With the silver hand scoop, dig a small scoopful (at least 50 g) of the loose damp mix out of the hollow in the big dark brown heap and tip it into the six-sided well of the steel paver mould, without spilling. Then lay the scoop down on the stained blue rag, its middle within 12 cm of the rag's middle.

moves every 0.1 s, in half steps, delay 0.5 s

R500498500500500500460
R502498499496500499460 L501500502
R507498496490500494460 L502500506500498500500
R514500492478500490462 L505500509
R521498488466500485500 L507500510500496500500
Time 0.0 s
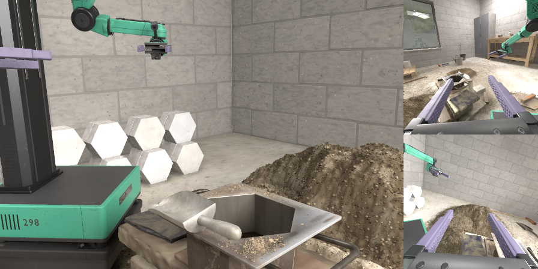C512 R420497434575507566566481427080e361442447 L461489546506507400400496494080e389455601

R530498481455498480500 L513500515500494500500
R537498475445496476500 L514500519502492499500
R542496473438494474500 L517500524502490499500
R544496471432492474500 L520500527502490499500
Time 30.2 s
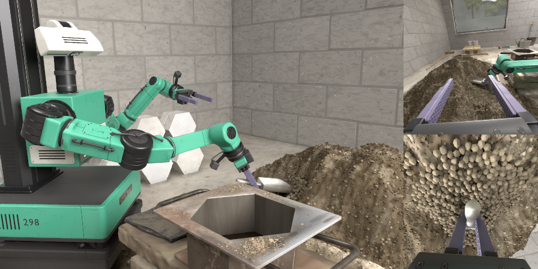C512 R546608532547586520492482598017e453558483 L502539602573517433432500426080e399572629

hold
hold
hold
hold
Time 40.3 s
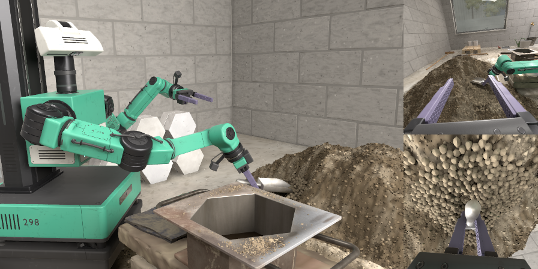C512 R546608533550584519491483598017e453559482 L502539602573517433432500426080e399572629

hold
R503496497
hold
hold
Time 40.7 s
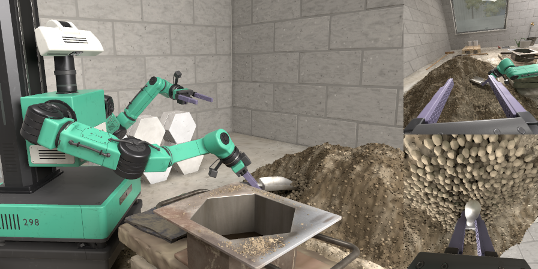C512 R548609533560577521488483598017e452563478 L502539602573517433432500426080e399572629

hold
hold
hold
hold
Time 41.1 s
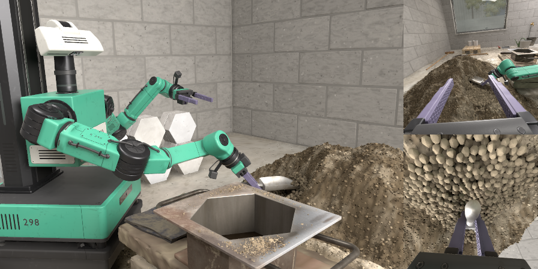C512 R548609534561576522488482598017e451563477 L502539602573517433432500426080e399572629

hold
hold
hold
hold
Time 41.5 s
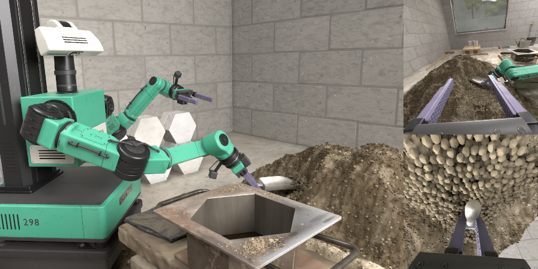C512 R548609534561576522487482598017e451563477 L502539602573517433432500426080e399572629

hold
hold
hold
hold
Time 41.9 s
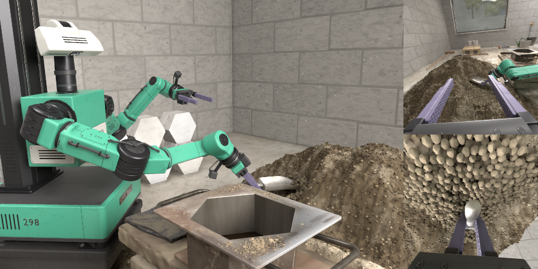C512 R548609534561576522487482598017e451563477 L502539602573517433432500426080e399572629

hold
hold
hold
hold
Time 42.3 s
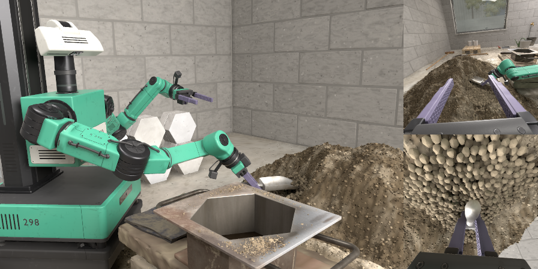C512 R548609534561576522487482598017e451563477 L502539602573517433432500426080e399572629

hold
hold
hold
hold
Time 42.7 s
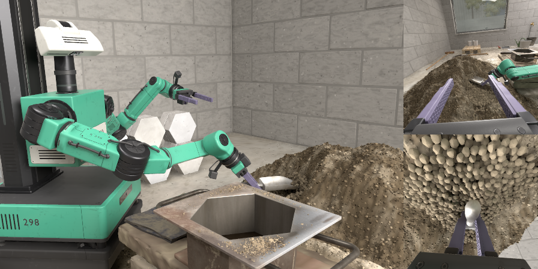C512 R548609534561576522487482598017e451563477 L502539602573517433432500426080e399572629

hold
hold
hold
hold
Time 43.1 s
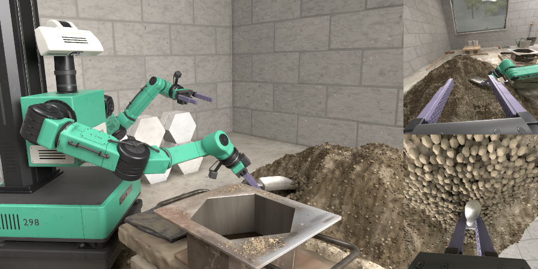C512 R548609534561576522487482598017e451563477 L502539602573517433432500426080e399572629

hold
hold
hold
hold
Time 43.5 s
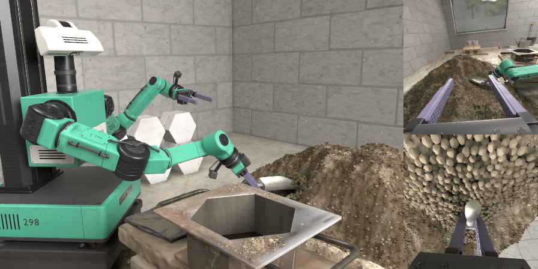C512 R548609534561576522487482598017e451563477 L502539602573517433432500426080e399572629

hold
hold
hold
hold
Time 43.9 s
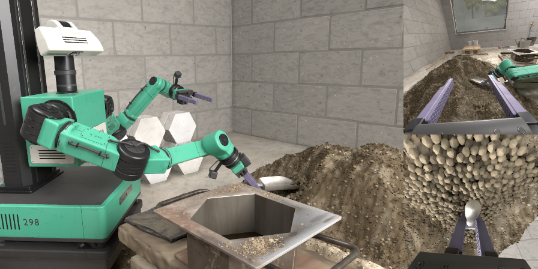C512 R548609534561576522487482598017e451563477 L502539602573517433432500426080e399572629

hold
hold
hold
hold
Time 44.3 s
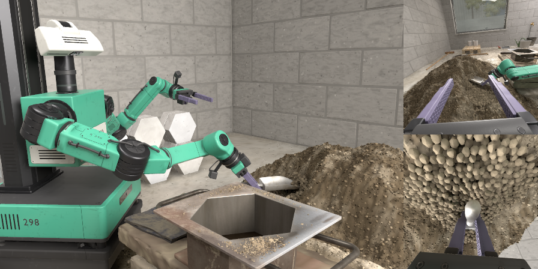C512 R548609534561576522487482598017e451563477 L502539602573517433432500426080e399572629

hold
hold
hold
hold
